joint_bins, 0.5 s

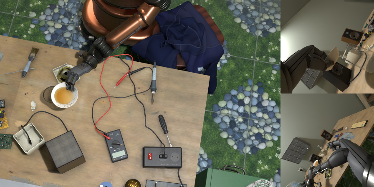R joints 58 9 5 130 109 65 -53, 424 -388 287, 71 69 14, 69 -66 -29, 81, tips 13 -10 103, 18 89 104, 3 90 105, -11 90 102. L joints 6 89 46 55 -35 -32 -57, 764 -102 123, 83 -20 -52, -39 46 -80, 0, tips 16 -33 104, 17 -44 106, 6 -43 105, -10 -43 101. Torso joints 51. Camera 1259 172 1775, -30 1 -95, -18 98 6

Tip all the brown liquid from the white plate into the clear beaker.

128 128 128 128 128 128 128 255 128 128 128 128 128 128 128 128 128 128 128 128 127 128 128 127 128 128 128 0 128 128 128 128 128 128 128 128 128 128 128 128 128
